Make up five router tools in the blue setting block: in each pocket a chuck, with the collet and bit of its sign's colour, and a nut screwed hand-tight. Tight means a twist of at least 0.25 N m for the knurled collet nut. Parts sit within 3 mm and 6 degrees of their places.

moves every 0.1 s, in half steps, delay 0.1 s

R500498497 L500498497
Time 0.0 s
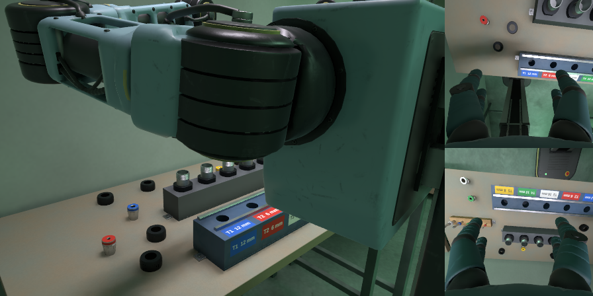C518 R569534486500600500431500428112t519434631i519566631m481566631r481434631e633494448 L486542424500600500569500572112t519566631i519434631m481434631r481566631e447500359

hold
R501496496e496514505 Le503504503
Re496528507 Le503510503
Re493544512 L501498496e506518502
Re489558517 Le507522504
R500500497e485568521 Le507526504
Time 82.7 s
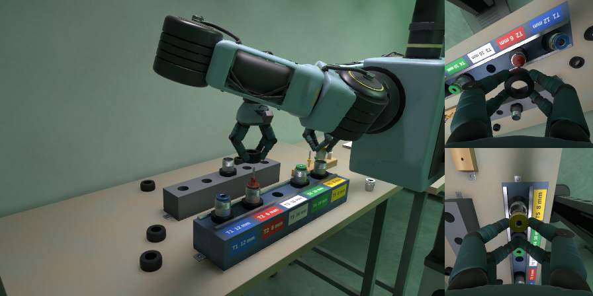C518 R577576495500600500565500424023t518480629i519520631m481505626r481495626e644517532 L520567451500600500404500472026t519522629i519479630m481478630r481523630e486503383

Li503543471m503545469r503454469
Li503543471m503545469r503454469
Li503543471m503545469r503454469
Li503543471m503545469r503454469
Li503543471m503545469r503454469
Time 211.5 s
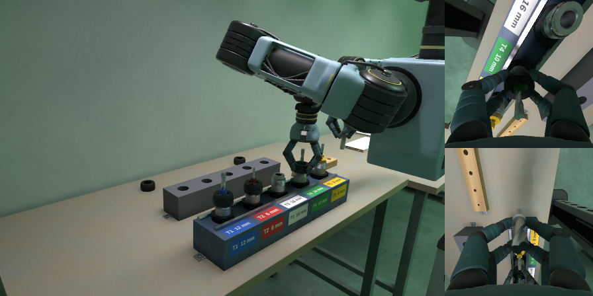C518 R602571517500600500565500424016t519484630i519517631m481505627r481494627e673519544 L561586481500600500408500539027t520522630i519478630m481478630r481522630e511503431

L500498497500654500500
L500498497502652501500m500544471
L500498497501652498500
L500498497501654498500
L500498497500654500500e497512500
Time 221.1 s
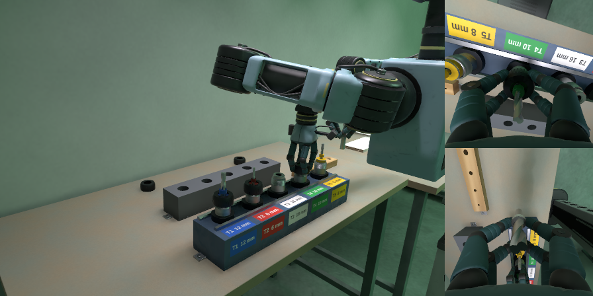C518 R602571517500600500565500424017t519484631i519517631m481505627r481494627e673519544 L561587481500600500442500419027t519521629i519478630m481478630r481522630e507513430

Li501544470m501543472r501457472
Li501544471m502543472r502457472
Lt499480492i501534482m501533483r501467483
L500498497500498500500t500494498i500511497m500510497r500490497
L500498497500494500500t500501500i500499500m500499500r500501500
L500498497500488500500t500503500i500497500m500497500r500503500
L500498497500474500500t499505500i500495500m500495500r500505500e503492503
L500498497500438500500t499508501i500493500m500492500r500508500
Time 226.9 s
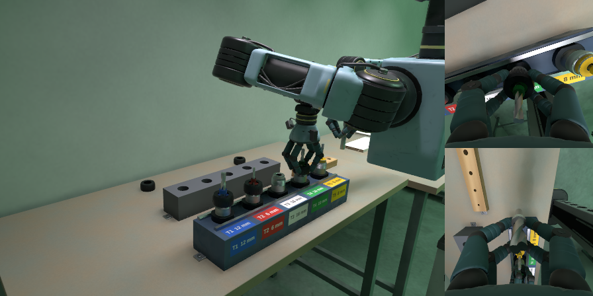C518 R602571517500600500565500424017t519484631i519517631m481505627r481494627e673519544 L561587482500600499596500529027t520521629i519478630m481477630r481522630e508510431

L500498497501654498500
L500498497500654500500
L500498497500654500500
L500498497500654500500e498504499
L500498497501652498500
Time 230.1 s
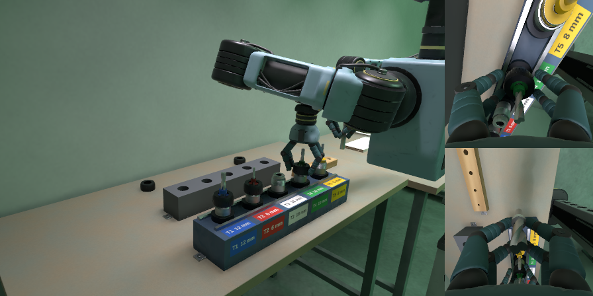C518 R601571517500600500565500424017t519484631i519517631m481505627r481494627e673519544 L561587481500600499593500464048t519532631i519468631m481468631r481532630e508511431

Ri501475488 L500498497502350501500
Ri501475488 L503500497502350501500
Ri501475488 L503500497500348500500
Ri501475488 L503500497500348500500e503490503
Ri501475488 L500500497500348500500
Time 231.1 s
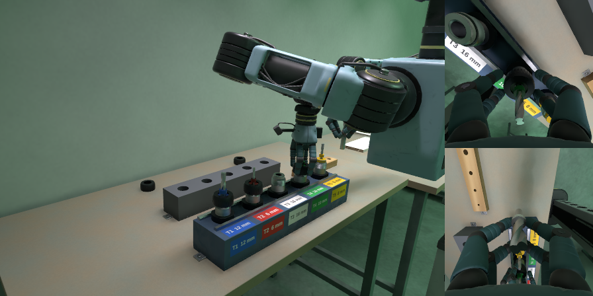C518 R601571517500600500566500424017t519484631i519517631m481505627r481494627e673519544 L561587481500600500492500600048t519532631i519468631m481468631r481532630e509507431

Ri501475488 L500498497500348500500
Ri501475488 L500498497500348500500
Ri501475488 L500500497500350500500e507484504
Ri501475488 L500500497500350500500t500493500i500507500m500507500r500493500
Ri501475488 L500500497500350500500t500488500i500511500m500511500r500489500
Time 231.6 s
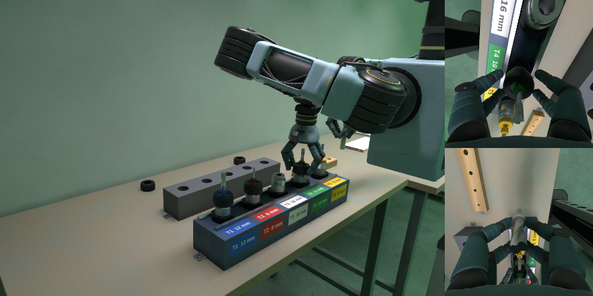C518 R601571517500600500565500424017t519484631i519517631m481505627r481494627e673519544 L561587481500600500412500547048t519532631i519468631m481468631r481532630e510504431

Ri501475488 L500500497500360500500t500497500i500502500m500502500r500498500
Ri501475488 L500498497500400500500t500490497i500516496m500516496r500485496
Ri501475488 Lt500480492i500531487m500533486r500469487
Ri501475488 L500498497500476500500t500469485i500546473m500546473r500455474
Ri501475488 L500498497500500500500t499471485i500545471m500545472r500455472
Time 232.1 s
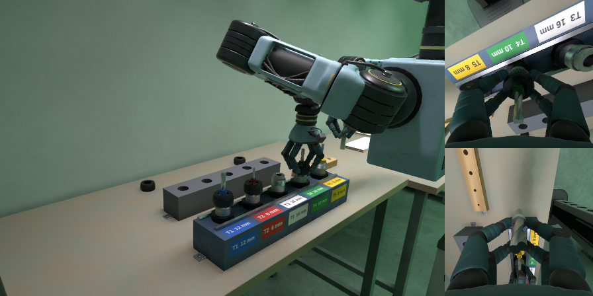C518 R602571517500600500566500424017t519484631i519517631m481505627r481494627e673519544 L561587481500600500405500468030t519522630i519476630m481477630r481524630e511502432

Ri501475488 L500498497500544500500t499477490i500538479m500537480r500463480
Ri501475488 L500498497500590500500t499482493i500533484m500532485r500468485
Ri502475488 L500498497500626500500
Ri502475488 L500498497500642500500t499480492i500535482m500534483r500466483e497510500
Ri502475488 L500498497500648500500t498477490i500539478m500538479r500462479
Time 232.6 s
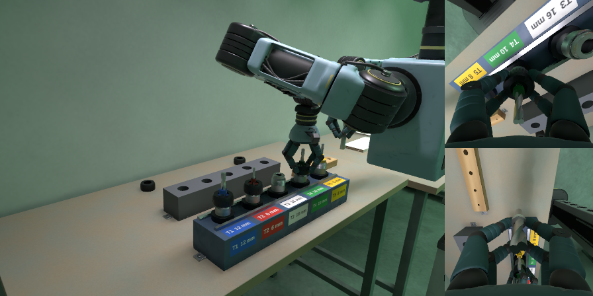C518 R602571517500600500566500424017t519484631i519517631m481505627r481494627e673519544 L561587481500600500400500509028t520521629i519477630m481478630r481522630e510504431

Ri502475488 L500498497500650500500t498474487i500543473m500541474r500458474
Ri502475488 L500498497502650501500t498473487i500545471m500543472r500457472
Ri502475488 L500498497502650501500
Ri502475488 L500498497502650501500i500544471
Ri502475488 L500498497500650500500e497508500
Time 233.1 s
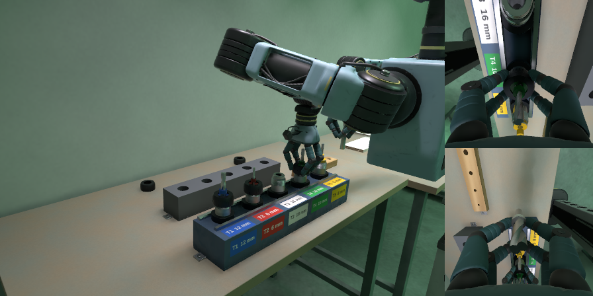C518 R602571517500600500565500424017t519484631i519517631m481505627r481494627e673519544 L561587481500600500453500588027t520521629i519478630m481478630r481522630e509507431

Ri502475488 L500498497500652500500
Ri502475488 L500498497502652501500
Ri502475488 L500498497502650501500
Ri502475488 L500498497502650501500
Ri502475488 L500498497500650500500
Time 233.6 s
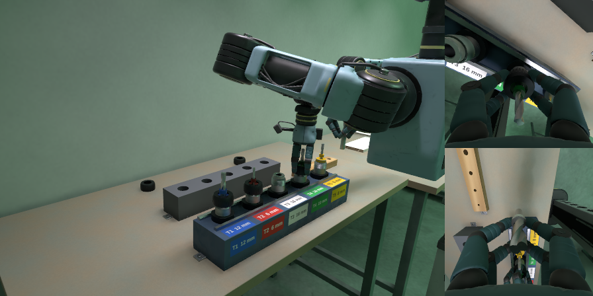C518 R602571517500600500566500424017t519484631i519517631m481505627r481494627e673519544 L561587481500600500541500591027t520521629i519478630m481478630r481522630e509508431

Ri502475488 L500498497500650500500e498506499
Ri502475488 L500498497500650500500
Ri502475488 L500498497501650498500
Ri502475488 L500498497501650498500
Ri502475488 L500498497501652498500e497506497
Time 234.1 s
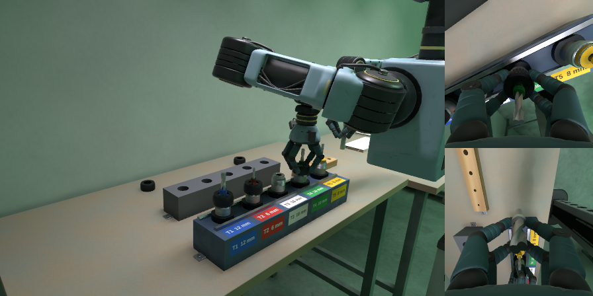C518 R602571517500600500565500424017t519484631i519517631m481505627r481494627e673519544 L561587481500600499599500515027t520521629i519478630m481479630r481522630e508510431

Ri502475488 L500498497500652500500
Ri502475488 L500498497500650500500
Ri502475488 L500498497500650500500
Ri502475488 L500498497500650500500
Ri502475488 L500498497500650500500t499476489i501541475m501540476r501460476e498504499
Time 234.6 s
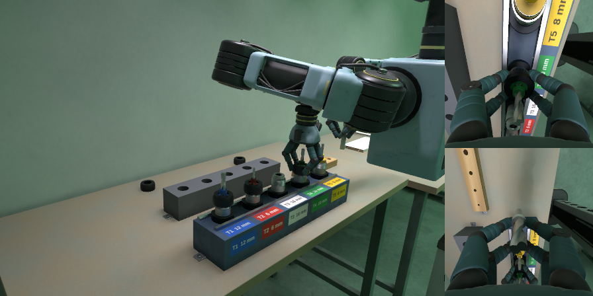C518 R602571517500600500566500424017t519484631i519517631m481505627r481494627e673519544 L561587481500600500566500425027t520521629i519478630m481479630r481522630e508511431

Ri502475488 L500498497500642500500t498475488i501542473m501540474r501458474
Ri502475488 L501498496498606499500t497473487i501544471m501541473r501457472
Ri502475488 Li501544471m501541473r501457472
Ri502475488 Li501544472m501541473r501457472
Ri502475488 L501498496
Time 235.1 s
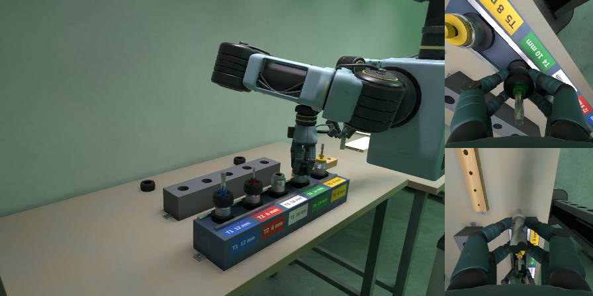C518 R602571517500600500565500424017t519484631i519517631m481505627r481494627e673519544 L561587482500600500490500401026t521521629i519478630m481480630r481522630e508512431

Ri502475488 Li501544471m501541473r501457472
Ri502475488
Ri502475488 L501498496500508500500
Ri502475488 L501498496500530500500i501544471m501541473r501457472
Ri502475488 L501498496500550500500t497473488i501544471m501541473r501457472
Ri502475488 L501498496500548500500i501544471m501541473r501457472
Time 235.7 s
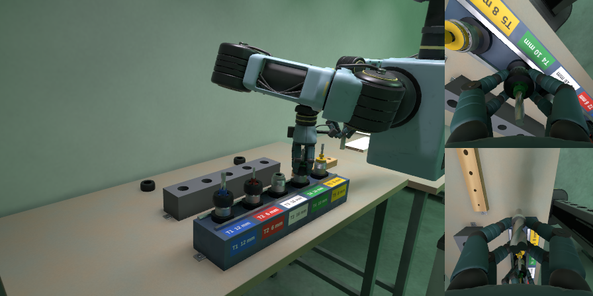C518 R601571517500600500565500424017t519484631i519517631m481505627r481494627e673519544 L561587482500600500485500401026t521521629i519478630m481480630r481522630e508512431

Ri502475488 Li501544471m501541473r501457472
Ri502475488 Li502544471m502541473r502457472
Ri502475488 Li502544471m502541473r502457472
Ri502475488 Li502544471m502541473r502457472
Ri502475488 Li502544471m502541473r502457472
Ri502475488 Lt498480492i502534482m502531483r502467483
Ri502475488 L501496496t499494499i501511497m501510497r501489497
Ri502475488 Lt500501500i500499500m500499500r500501500
Ri502475488 Lt500503500i500497500m500497500r500503500
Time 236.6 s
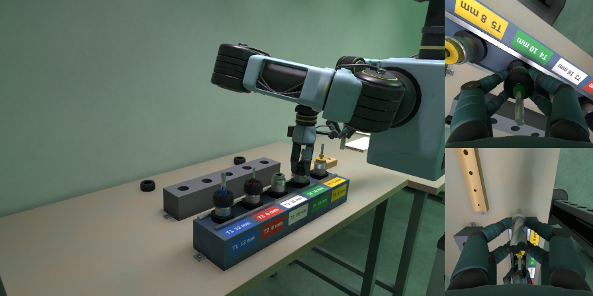C518 R601571517500600500566500424017t519484631i519517631m481505627r481494627e673519544 L561587482500600500466500406027t521521629i519477630m481480630r481522630e507513431

Ri502475488 L501496496500494500500t499506500i500495500m500494500r500505500
Ri502475488 L501496496500454500500t499509501i500493500m500491500r500508500
Ri502475488 L501496496500410500500t498510501i500492500m500490500r500509500e500490497
Ri502475488 L500498497500376500500t498506501i500495500r500505500
Ri502475488 L501498498500360500500t498502501i500498501m500497501r500502501
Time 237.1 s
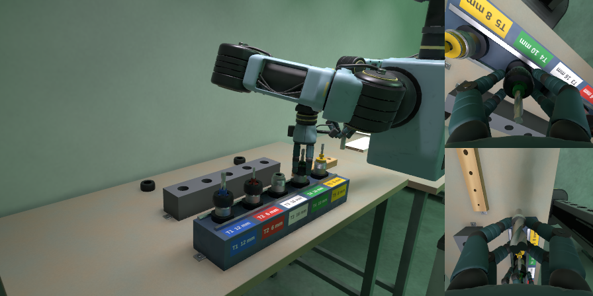C518 R602571517500600500565500424017t519484631i519517631m481505627r481494627e673519544 L561587481500600500483500401044t521530630i519470631m481470630r481530630e508512431

Ri502475488 L501500498501354498500m500500501
Ri502475488 L501500498503352500500
Ri502475488 L500500497502350501500e502492501
Ri502475488 L500498497500350500500m500501500
Ri502475488 L500498497500350500500
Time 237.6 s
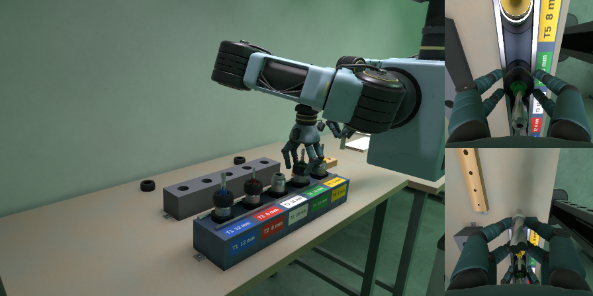C518 R601571517500600500566500424017t519484631i519517631m481505627r481494627e673519544 L561587481500600500577500437048t519532631i519468631m481467631r481532631e508510431

Ri502475488 L500498497500352500500
Ri502475488 L500500497500352500500e504490501
Ri502475488 L500494497500362500500
Ri502475488 L501478498500398500500
R500494497i502475488 L501450498
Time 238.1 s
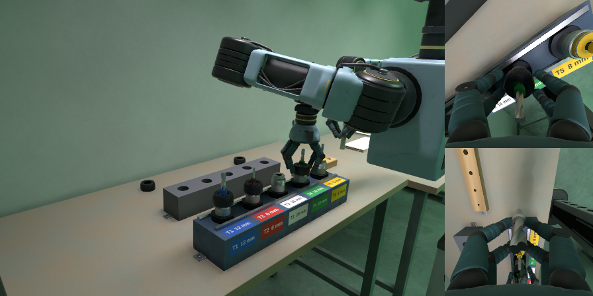C518 R601571517500600500565500424017t519484631i519517631m481505627r481494627e673519544 L561587481500600500596500528048t519532631i519468631m481468631r481532631e508509431

R498484496i502475488 L501414498
R495468491i502475488 L499386494500490500500
R482444480i502475488 L489384485500482500500
R464428465i502475488 L476398475500468500500
R441430446i502475488 L459426461500458500500
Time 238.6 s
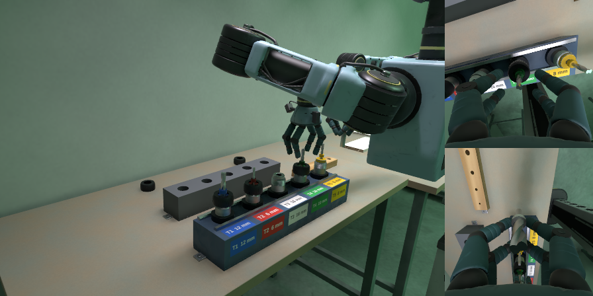C518 R601567516499600500566500424017t519484631i519517631m481505627r481494627e672518544 L561571481500600500589500546048t519532631i519468631m481468631r481532631e508503427

R422442431i502475488e382458504 L445448450500452500500e482478421
R411462422i502475488e370464497 L435466441499450502500
R413478421i502475488e372470488 L430478437499450502500
R425490428i502475488e389480484 L433486437499450502500
R437498441500498500500t500516494i502475488e410486483 L436492440500450500500
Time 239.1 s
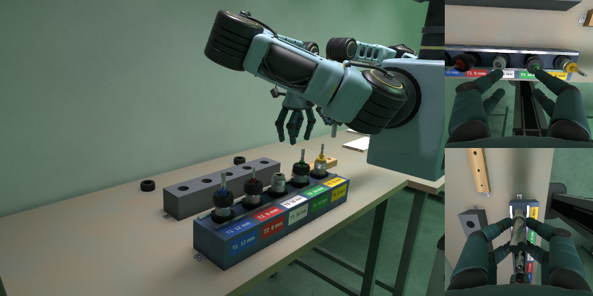C518 R587557504500600500565500424017t519484631i519517631m481505627r481494627e651510545 L551561473500600501571499571048t519532631i519468631m481468631r481532631e505498411

R455502458i502475488e439488486 L442496447500448500500
R472504472i502475488e458494489 L450498454498448499500
R484502485i502475488 L459498461497448500500
Ri502475488 L469500469497450500500
Ri502475488 L477500478499450502500
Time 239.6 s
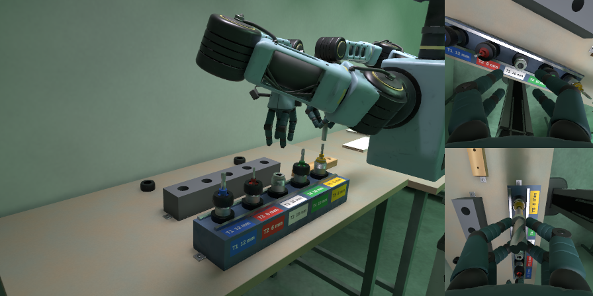C518 R578557496501600501566500425016t519484631i519517631m481505627r481494627e638508542 L539560462501600501543499590048t519532631i519468631m481468631r481532631e503502395

Ri502475488 L486500486499454502500
Ri502475488 L492498491499466502500
Ri502475488
Ri502475488
Ri502475488
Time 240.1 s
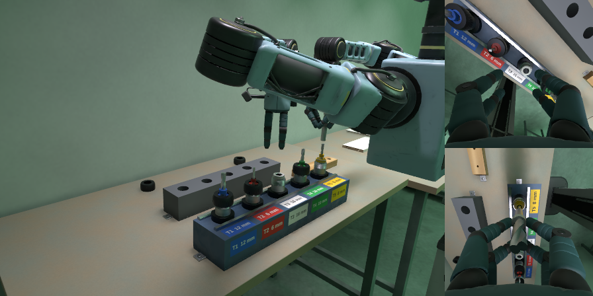C518 R577557496500600500566500425016t519484631i519517631m481505627r481494627e638508542 L536560459500600500516500599048t519532631i519468631m481468631r481532631e503503391

Ri502475488
Ri502475488
Ri502475488
Ri502475488
R506498499i502475488 L504500501
Ri502475488
Ri502475488
R504498501i502475488 L506498499
Ri502475488
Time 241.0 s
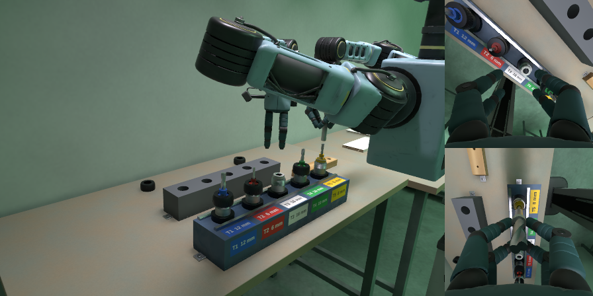C518 R578557496500600500566500425016t519484631i519517631m481505627r481494627e638508542 L536560460500600500516500599048t519532631i519468631m481468631r481532631e503503391

Ri502475488
Ri502475488
Ri502475488
Ri502475488 B500504500
Ri502475488 B500513500
Ri502475488 L500500497 B500527499
Ri502475488 B500540499
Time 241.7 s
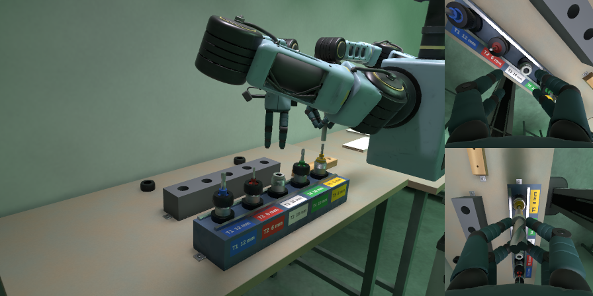C518 R576557495500600500566500425016t519484631i519517631m481505627r481494627e635508539 L535559459500600499516501599048t519532631i519468631m481468631r481532631e499503388

Ri502475488 B500550499
Ri502475488 B500557500
Ri502475488 B500561500
Ri502475488 B500560499
Ri502475488 B501555499
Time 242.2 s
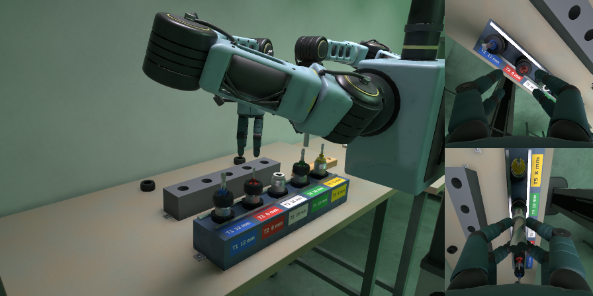C518 R555557476500600500566500425016t519484631i519517631m481505627r481494627e613508520 L513560440500600500516500599048t519532631i519468631m481468631r481532631e478503369

Ri502475488 B501548499
Ri502475488 B500538500
Ri502475488 B500526500
Ri502475488 B500512500
Ri502475488
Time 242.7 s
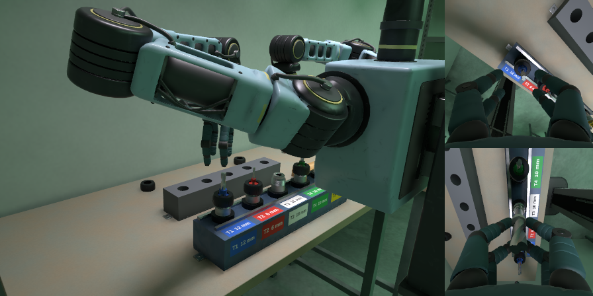C518 R539557462501600501566500425016t519484631i519517631m481505627r481494627e601509509 L497560426501600500516500599048t519532631i519468631m481468631r481532631e464502359

Ri502475488
Ri502475488
Ri502475488
Ri502475488
Ri502475488
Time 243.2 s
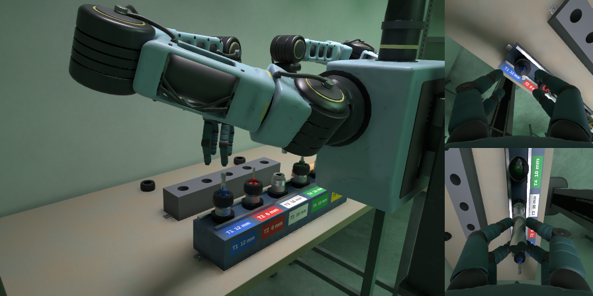C518 R540557464500600500566500425016t519484631i519517631m481505627r481494627e601508509 L499560427500600500516500599048t519532631i519468631m481468631r481532631e465503358

Ri502475488
Ri502475488
Ri502475488
Ri502475488
Ri502475488
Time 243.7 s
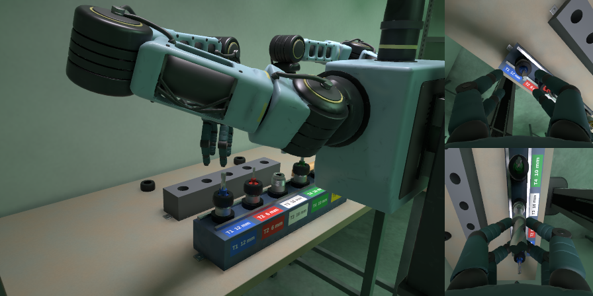C518 R540557463500600500566500425016t519484631i519517631m481505627r481494627e601508509 L498560427500600500516500599048t519532631i519468631m481468631r481532631e465503358

Ri502475488
Ri502475488
R501506498i502475488
R500520497i502475488
R499542494i502475488
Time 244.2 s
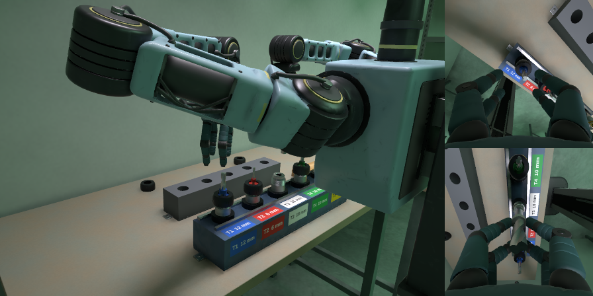C518 R540558463500600500566500425016t519484631i519517631m481505627r481494627e600509509 L498560427500600500516500599048t519532631i519468631m481468631r481532631e465503358

R498562493i502475488
R498568493i502475488
R498558493i502475488
R501542496i502475488
Ri502475488
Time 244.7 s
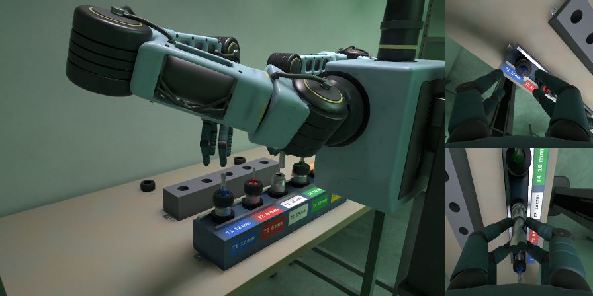C518 R539570462500600500566500425016t519484631i519517631m481505627r481494627e599514509 L498560427500600500516500599048t519532631i519468631m481468631r481532631e465503358

Ri502475488
Ri502475488
R501498498i502475488
Ri502475488
Ri502475488
Ri502475488
R501498498i502475488
R497500495i502475488
R491500492i502475488
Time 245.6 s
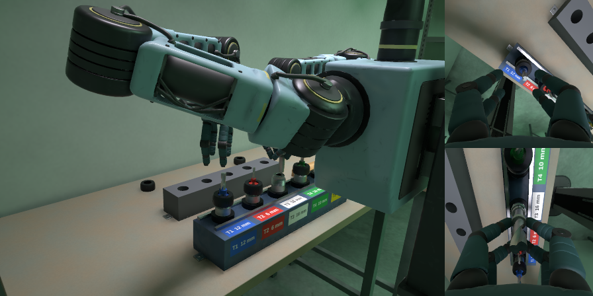C518 R539571462500600500566500425016t519484631i519517631m481505627r481494627e598515509 L498560427500600500516500599048t519532631i519468631m481468631r481532631e465503358

R491504492i502475488
R494506495i502475488
R500510497i502475488
R501510498i502475488
R503508500i502475488
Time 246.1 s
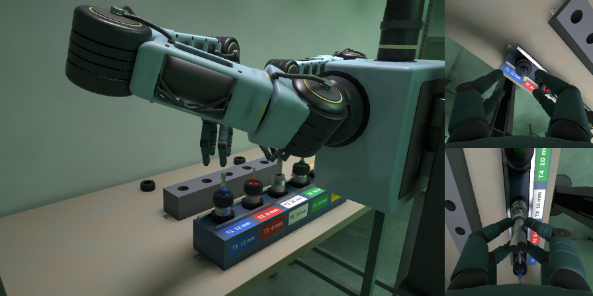C518 R537572461500600500566500425016t519484631i519517631m481505627r481494627e597515509 L498560427500600500516500599048t519532631i519468631m481468631r481532631e465503358

Ri502475488
Ri502475488
Ri502475488
Ri502475488
Ri502475488
R503500497i502475488 L502498501t500499500i500502500m500501500r500499500
R503510497i502475488 L492498509i500501500
R503524497i502475488 L478500523
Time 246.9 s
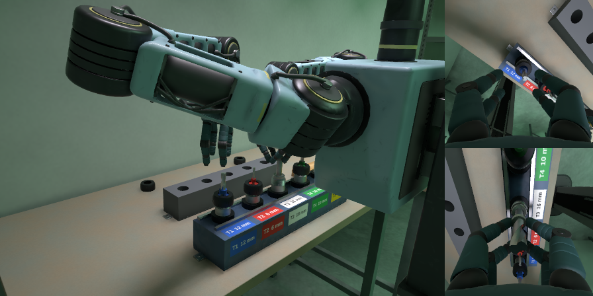C518 R537573461500600500566500425016t519484631i519517631m481505627r481494627e597516509 L498560427500600500516500599048t519532631i519468632m481468631r481532631e465503358

R503536500i502475488e497514500 L452500549
R503544500i502475488e499514502 L428500575
R503540500i502475488 L410502594
R503534500t500513495i502480491m500490495r500510495 L401504605
R503520500t500505498i501492497m500496498r500504498 L398512608
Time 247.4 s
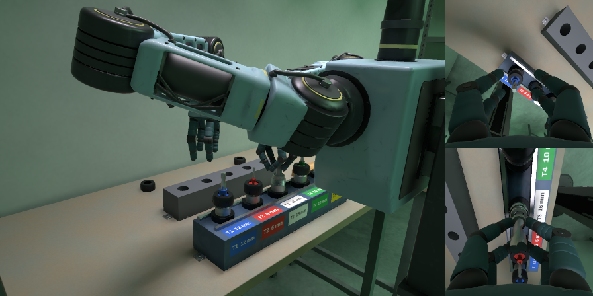C518 R537580461500600500566500425016t519484631i519517631m481505627r481494627e596518509 L489560437501600499516501599047t519531631i519468632m481468631r481531631e464503365

R503510500499502502500t500499500i500501500m500501500r500499500 L398518608
Rt500497500i500503500m500503500r500497500 L401534605e510514591
R503498500500500500500t500495500i500504500m500505500r500495500 L401548602
R503488500 L407566597
R503472500t500498500m500506501r500494501 L414584590
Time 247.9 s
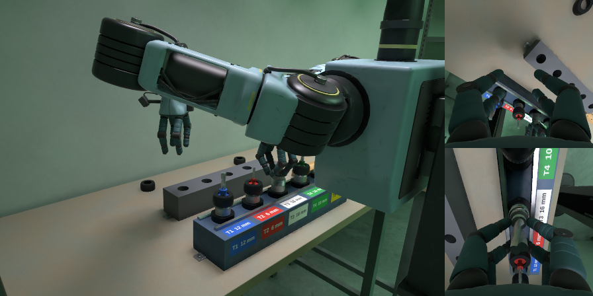C518 R538582461500600500565500424024t519480631i519520631m481509628r481491627e596519509 L467566459501600499516501599047t519531631i519468632m481468631r481531631e466506385

R501448498m500508502r500493502 L427602577
R503426497m500508503r500492503 L438618563
R503410497m500507502r500493502 L452630549
R502406501t500495500i500504500m500510502r500490502e508454496 L465636536503498503500
R501426534500502500500t500490500i500509500m500513501r500487501e527468504 L478628523
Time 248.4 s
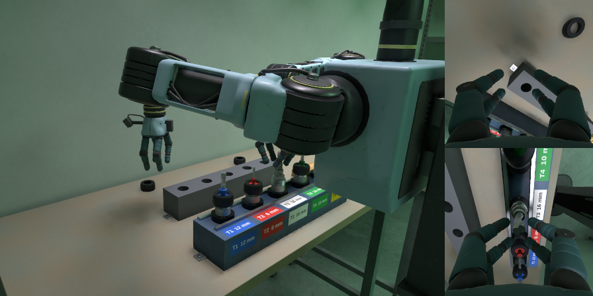C518 R538573461500600500566500425027t519479631i519522631m481518630r481482630e597515509 L454584472501600499516501599047t519531631i519468632m481468631r481531631e469516398

R499456577i500509500 L487614513
R497480614500506500500 L495586506
R498494635500506500500m500504500 L500560503
R499500644500506500500 L502534501
R499504646500506500500
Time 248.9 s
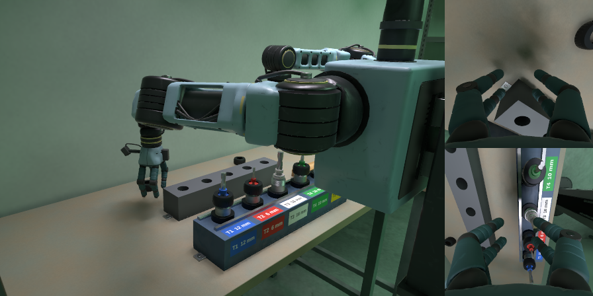C518 R537563478500600500564500423046t519469631i519531631m481530631r481470631e607513511 L451605476501600499515500599047t519531631i519468632m481468631r481531631e473529405

R499508646503506500500e536510506
R499512646503508500500e527508504
R497518645
R497526645502508501500
R497536642
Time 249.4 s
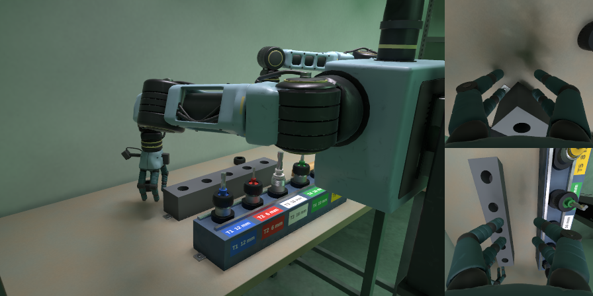C518 R536565506500600499561499420046t519469631i519531631m481531631r481470631e612516512 L451607476500600500515500599047t519531631i519468632m481468631r481531631e473529406

R497546640503508500500
R497560632
R498574622504506501500
R499592605504506501500 L501500496
R499606587504508501500e463540495
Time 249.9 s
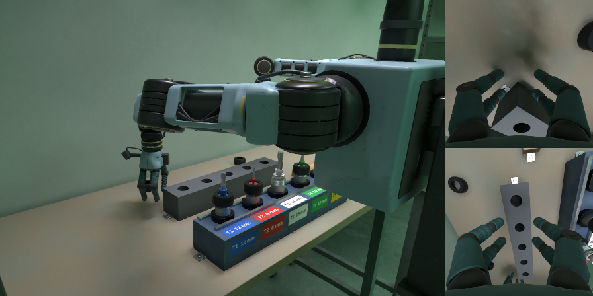C518 R535574530500600499557499418046t519469631i519531631m481531631r481470631e609520512 L451607476500600500515500599047t519531631i519468632m481468631r481531631e473529405

R499606561
R500598538503506500500
R502578520503506500500
R501556508502506501500
R500532503
